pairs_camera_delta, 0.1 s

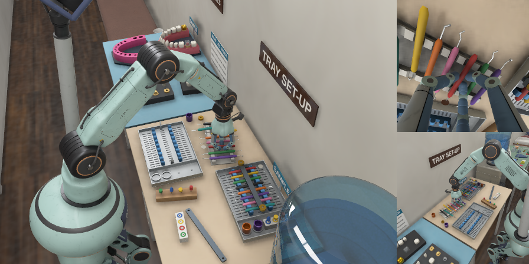R 96 57 1624, 2 74 67, 6 67 -74, 12, tips 0 -16 147, 11 7 147, -11 7 147. Base. Camera 1168, -2 -74 -67

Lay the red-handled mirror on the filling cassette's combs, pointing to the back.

position x=-3 y=-15 z=-12 rotation rx=+0.0 ry=-1.5 rz=-1.3 grip=-12 thumb thumb_x=+0 thumb_y=+7 thumb_z=-3 index index_x=-3 index_y=-4 index_z=-2 middle middle_x=+4 middle_y=-5 middle_z=-3 | base forward=+0 left=+0 turn_left=+0.0
